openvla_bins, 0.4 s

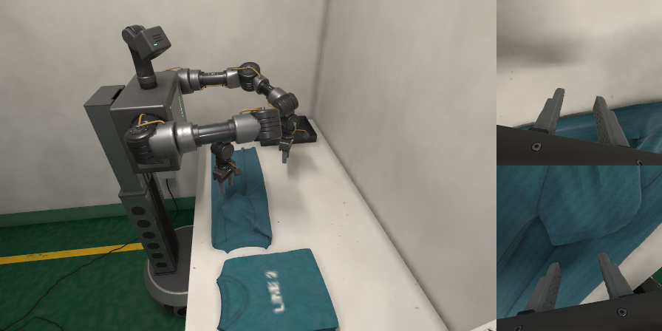R -99 97 1170, 3 79 61, -53 53 -66, 49. L 182 -36 1248, 2 79 61, -35 58 -74, 39. Base. Camera 875, -3 -79 -61

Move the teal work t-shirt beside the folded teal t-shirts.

143 103 152 128 122 123 114 128 128 128 128 128 128 92 128 128 128
